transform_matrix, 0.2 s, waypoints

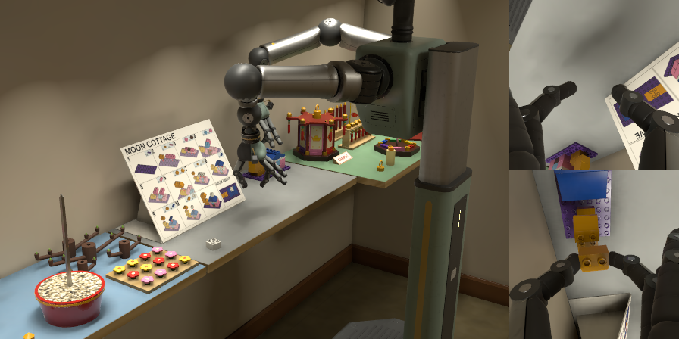R 591 -9 924, -5 0 -100, -100 0 5, 24, tips 0 -22 144, 23 84 143, 0 20 146, -23 80 144. L 414 268 877, 1 -10 -99, 80 60 -6, 38, tips 0 29 145, 23 -98 133, 0 -27 147, -23 -102 129. Base. Camera -742 1928 1603, 54 -78 -32, -82 -57 0
right matrix: 0.005 -0.999 -0.054 0.591 -1.000 -0.005 -0.001 -0.009 0.001 0.054 -0.999 0.924; gripper: 0.024; thumb: 0.000 -0.022 0.144; index: 0.023 0.084 0.143; middle: 0.000 0.020 0.146; ring: -0.023 0.080 0.144
left matrix: -0.604 0.797 0.005 0.414 0.792 0.601 -0.105 0.268 -0.087 -0.059 -0.994 0.877; gripper: 0.038; thumb: 0.000 0.029 0.145; index: 0.023 -0.098 0.133; middle: 0.000 -0.027 0.147; ring: -0.023 -0.102 0.129
base: 0.000 0.000 0.000

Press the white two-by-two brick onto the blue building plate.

right matrix: -0.011 -0.999 -0.042 0.598 -1.000 0.011 -0.003 -0.006 0.004 0.042 -0.999 0.915; gripper: 0.010; thumb: 0.000 0.010 0.128; index: 0.023 0.089 0.140; middle: 0.000 -0.025 0.116; ring: -0.023 0.079 0.145
left matrix: -0.689 0.724 0.022 0.392 0.718 0.687 -0.112 0.324 -0.096 -0.062 -0.993 0.871; index: 0.023 -0.102 0.130; ring: -0.023 -0.102 0.130
